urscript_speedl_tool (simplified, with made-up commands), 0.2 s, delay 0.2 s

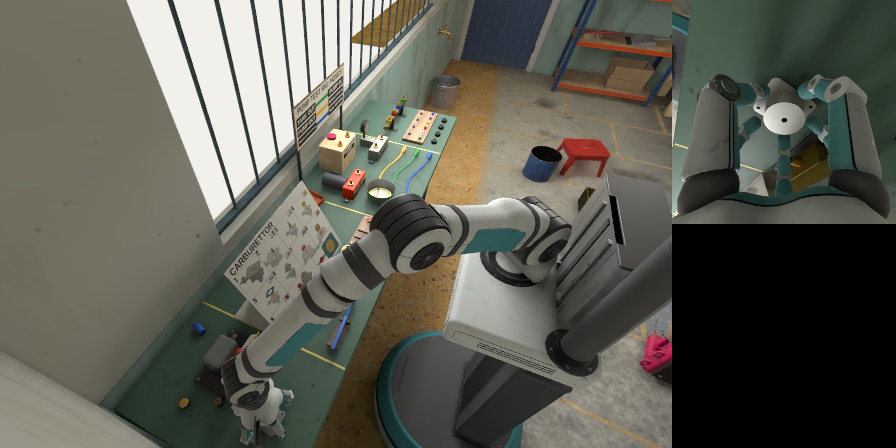R -178 907 227, 0 100 1, -70 0 71, 64, tips 0 -40 146, 38 -12 146, 24 32 147, -24 33 146, -38 -12 146. Base. Camera 935, -1 73 68, 100 1 0

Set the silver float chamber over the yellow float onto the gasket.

speedl(in_tool([0.000, 0.000, 0.000, 0.00, 0.00, 0.00]), a=5)
rq_move(172)
set_thumb([0.000, 0.019, 0.000])
set_index([-0.013, 0.008, 0.000])
set_middle([-0.012, -0.007, 0.002])
set_ring([0.006, -0.009, 0.000])
set_little([0.013, 0.003, 0.000])
set_base([0.000, 0.000, 0.00])
